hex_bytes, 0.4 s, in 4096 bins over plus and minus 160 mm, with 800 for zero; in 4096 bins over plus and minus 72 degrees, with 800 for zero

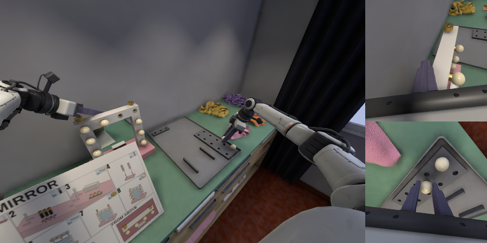R 251 503 581, -33 93 13, -32 2 -95, 30. L -373 281 498, 30 61 73, 92 0 -38, 0. Base. Head -30 33. Camera 567, 0 55 84, 100 0 0

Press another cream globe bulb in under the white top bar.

3FF9BB7538BE6E470BD86800800800800800800FFF800800800800800
